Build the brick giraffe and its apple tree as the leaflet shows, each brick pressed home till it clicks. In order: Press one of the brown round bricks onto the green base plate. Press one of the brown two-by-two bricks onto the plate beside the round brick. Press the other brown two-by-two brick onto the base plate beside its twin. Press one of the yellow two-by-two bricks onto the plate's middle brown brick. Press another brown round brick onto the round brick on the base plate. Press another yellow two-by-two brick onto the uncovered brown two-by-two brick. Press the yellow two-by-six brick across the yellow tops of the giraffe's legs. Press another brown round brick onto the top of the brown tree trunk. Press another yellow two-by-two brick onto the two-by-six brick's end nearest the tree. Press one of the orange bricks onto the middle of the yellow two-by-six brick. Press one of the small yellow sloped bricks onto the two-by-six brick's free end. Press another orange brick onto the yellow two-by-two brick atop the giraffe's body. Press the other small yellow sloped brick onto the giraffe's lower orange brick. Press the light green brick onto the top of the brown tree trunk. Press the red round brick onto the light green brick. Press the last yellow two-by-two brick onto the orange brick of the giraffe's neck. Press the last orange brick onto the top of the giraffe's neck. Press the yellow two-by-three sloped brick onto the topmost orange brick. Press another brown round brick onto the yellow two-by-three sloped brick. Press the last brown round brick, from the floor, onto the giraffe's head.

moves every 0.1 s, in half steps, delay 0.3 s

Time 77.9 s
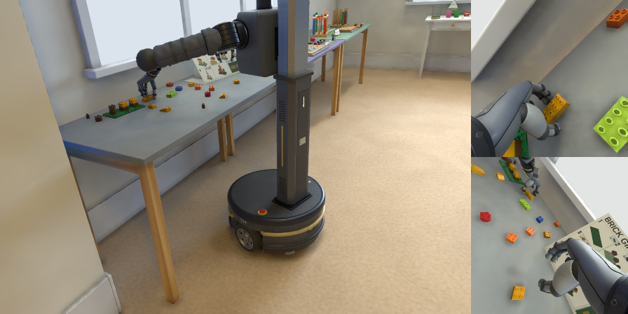C526 R479592753500600500400500502046t515516624i523577626m506577625r490540566l479540559e579545781 L375623696496600494582500443049t515486624i524421626m506421626r490460566l479461560e406562605

Le515546499
Le516548503
Le518548504
Le521548505
Le522550509
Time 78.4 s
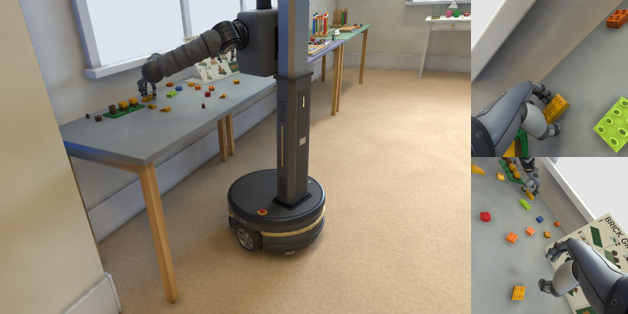C526 R479592753500600500400500502046t515516624i523577626m506577625r490540566l479540559e579545781 L375623696496600494582500443049t515486624i524421626m506421626r490460566l479461560e410575605

Le525552512
Le529554515
Le527546516
hold
hold
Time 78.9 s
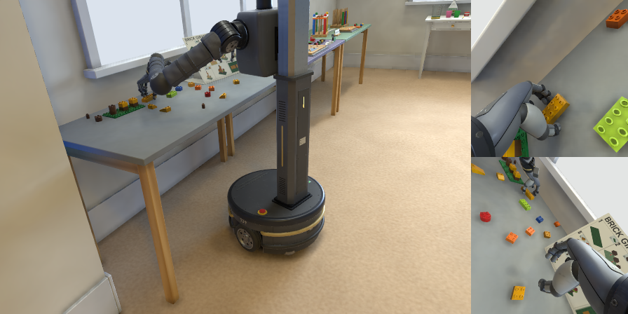C526 R479591753500600500400500502046t515516624i523577626m506577625r490540566l479540559e579545781 L375623696497600495582500443049t515486624i524421626m506421626r490460566l479461560e416589607

hold
L499498496504486499500t500497501i500504500m500504500
L497496492508470497500t500495501i500505500m500505500
L499496492508464497500t500495500i500505500m500506500
L498496494508466497500t500495500i500506500m500506500
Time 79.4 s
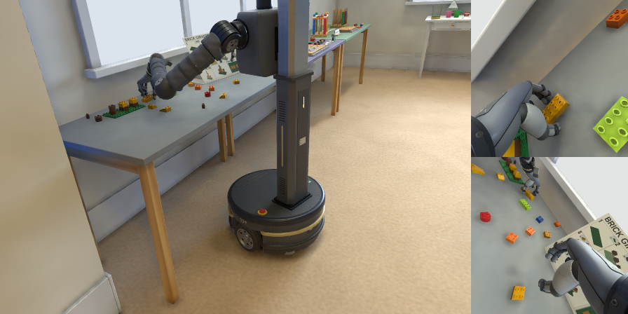C526 R479592753500600500400500502046t515516624i523577626m506577625r490540566l479540559e579545781 L375623696497600495585500447048t515485624i524422626m506422626r490460566l479461560e418592609

L499498496506480498500t500495500i500506500m500506500
Lt500496500i500506500m500506500
Lt500495500i500506500m500506500
Lt500495500i500506500m500506500
Lt500498499i499501499m500501499
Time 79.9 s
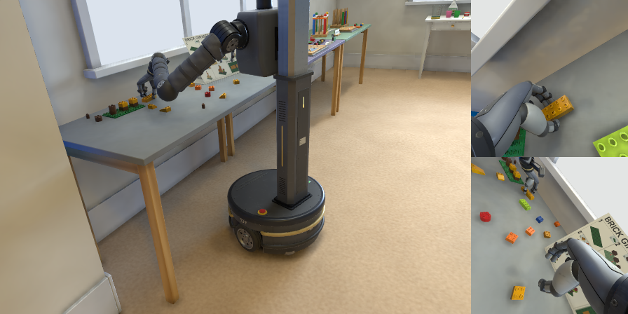C526 R479592753500600500400500502046t515516624i523577626m506577625r490540566l479540559e579545781 L375622695499600501594501467031t515477625i524431626m506431626r490460566l479461560e420594610

Lt501485496i499506498m500506497r500500499l500500499
Lt502473491i498511496m500511494r500500497l500500497
L499496498t503466488i498516495m500515493
L499478498t503468489r500500497l501500497
L500456494501502502500i498517495m499516494r500500497l501499498
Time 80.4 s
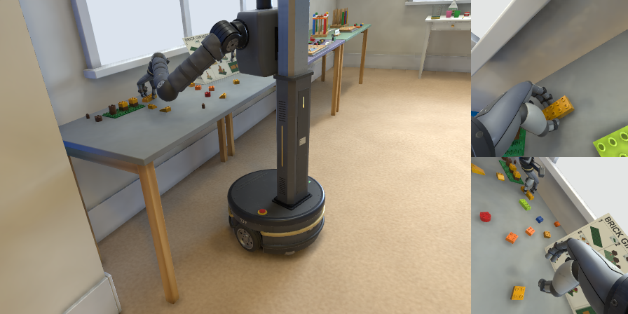C526 R479591753500600500400500502046t515516624i523577626m506577625r490540566l479540559e579545781 L375622695499600501594501467026t515475624i524434625m506434625r490460565l479461559e420594610

L502438470502508506500t503468488l501499498
L500432439504514511500r500500497l500500498
L495450406507518514500
L486474386509520514500r499499497l500500498
L470486396508520512500
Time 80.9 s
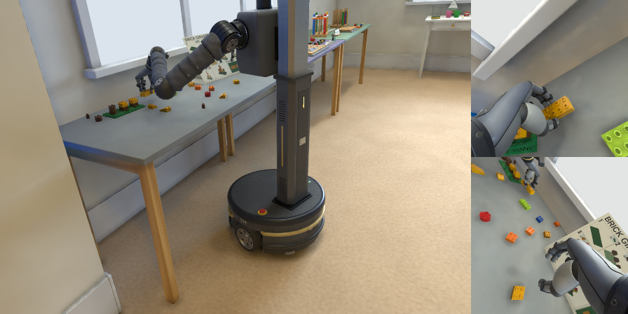C526 R479592754500600500400500502046t515516624i523577626m506577625r490540566l479540559e579545781 L375610688495600502592506462025t515475624i524434625m506434625r491460560l479460555e418589602

L455488414506518513500
L448492429506514511500m499516493r500499499l500499498e518392418
L448496442505512507500e513408445
L458504457504508505500e513458470
L474516475503504503500t504468488r500499499l500499499e511498488
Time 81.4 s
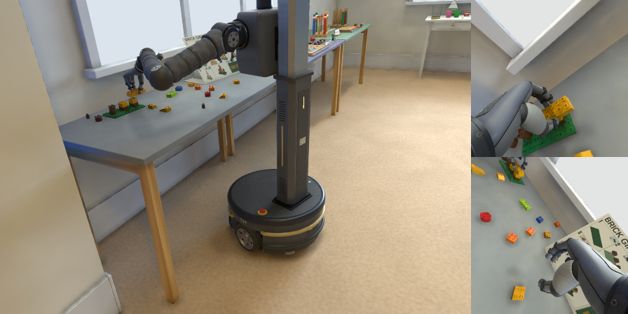C526 R479591753500600500400500502046t515516624i523577626m506577625r490540566l479540559e579545781 L365605662484598511583520448025t515475624i524434626m506434625r490459557l479460552e424566569

L489518487
hold
hold
hold
hold
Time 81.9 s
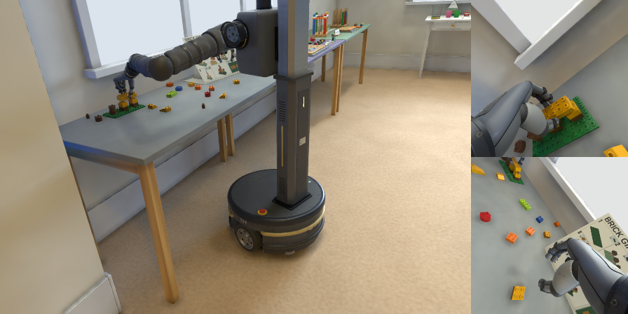C526 R479591753500600500400500502046t515516624i523577626m506577625r490540566l479540559e579545781 L359608656482597514580523445025t515475624i524434626m506434625r490458556l478458551e426562566

hold
L501506502500498500500
L499512504500496500500
L499512504
L499508503
L496504501
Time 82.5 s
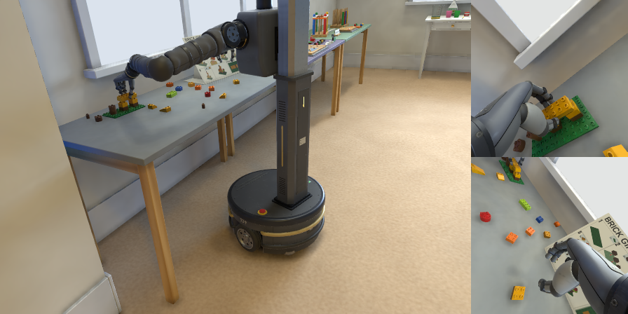C526 R479591753500600500400500502046t515516624i523577626m506577625r490540566l479540559e579545781 L359609657482597514581523446025t515475624i524434626m506434625r490458556l478458551e426562566

L492500503502500499500
L492498501509500495500e499492498
L495496498516500490500e505486490
L502496499513502494500
L506498504
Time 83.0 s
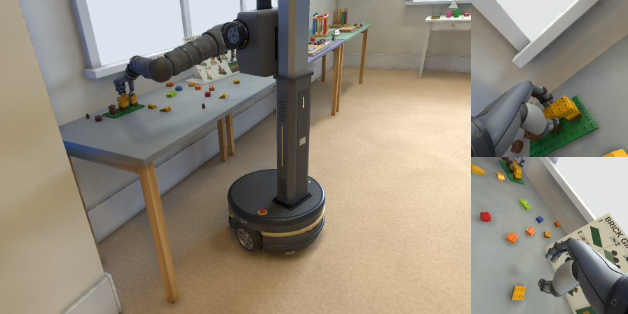C526 R479592753500600500400500502046t515516624i523577626m506577625r490540566l479540559e579545781 L357610657483597517582523447025t515475624i524434626m506434625r490458556l478458551e426562567

L505500507498500501500
L503502508494498502500
L500502506487498500500
L499504504482500498500
L495506504480500492500
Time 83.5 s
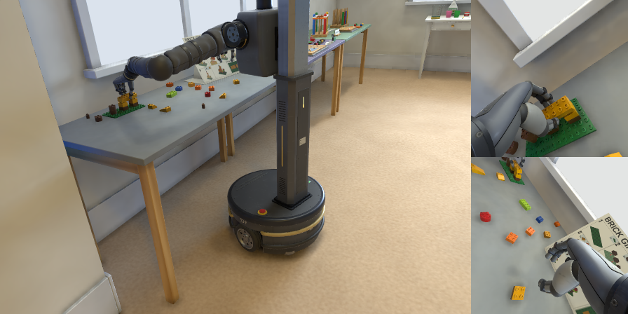C526 R479591753500600500400500502046t515516624i523577626m506577625r490540566l479540559e579545781 L358609658485597520582523448025t515475624i524434626m506434625r490458556l478458551e426561566

L495510504483500487500
L495522504485500482500
L496536501487500481500
L498536501492500488500
hold
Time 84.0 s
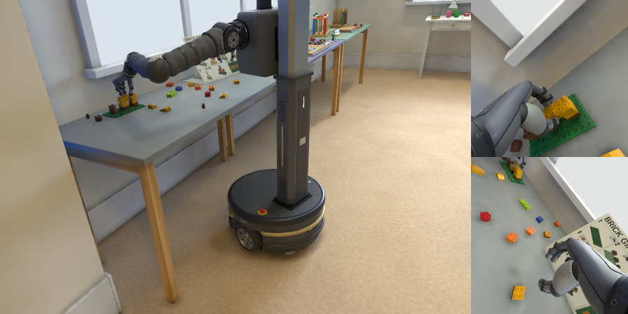C526 R479591753500600500400500502046t515516624i523577626m506577625r490540566l479540559e579545781 L358611659494600505583508445025t515475624i524434626m506434625r490458556l478458551e421567574

hold
L502534499494500500500
L502536499488500502500
L502536499
hold
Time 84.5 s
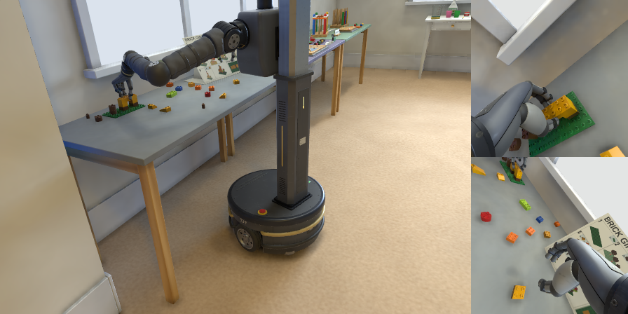C526 R480591753500600500400500502046t515516624i523577626m506577625r490540566l479540559e579545781 L357612659497600501584503445025t515475624i524435625m506435625r490458556l478458551e420570577

hold
L502518499499500498500t501483496i499508498m500508498
L501502502500500500500t500501500i500501500m500501500
L501500502t500502500i500499500m500499500
L503496501t500502500i500497500m500497500
L502480499t500502500i500496500m500496500
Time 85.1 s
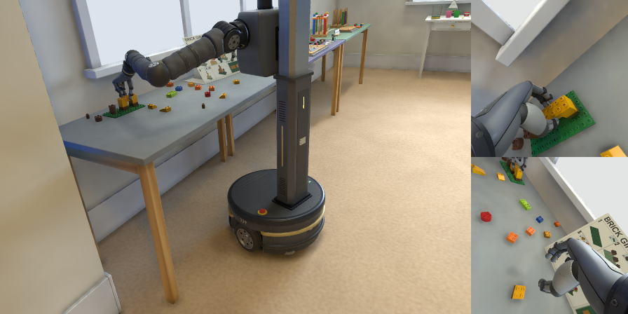C526 R479591753500600500400500502046t515516624i523577626m506577625r490540566l479540559e579545781 L357611659496600497584502445026t515475624i524434625m506434625r490458556l478458551e420570578

L499460496500498500500t500506500i500492500m500492500r500501502l500501501
L493446481502482499500t500507500i500491500m500492500r500503503l501503503
L490442465502462499500t500504500r500501506l500501504
L486442454502446499500r500501504l500501503
L484450448501440497500r500500503l501500505
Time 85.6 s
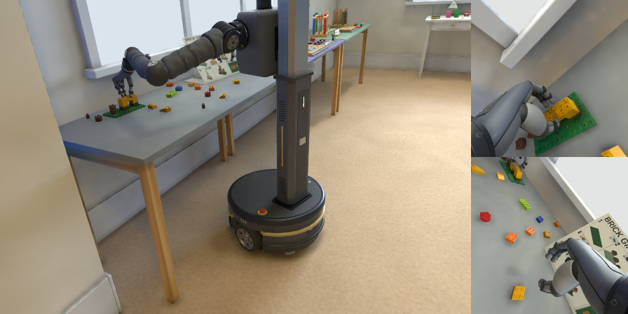C526 R479591754500600500400500502046t515516624i523577626m506577625r490540566l479540559e579545781 L357605659496600497585502447039t515481624i524427626m506427625r490459557l478459551e419567577

L485466444499438498500r500500502
L482482441499436498500r500500502l501500504
L482502443502436499500r500500502l500500502
L485522446502436499500r500500502
L487538451500436500500r500500502
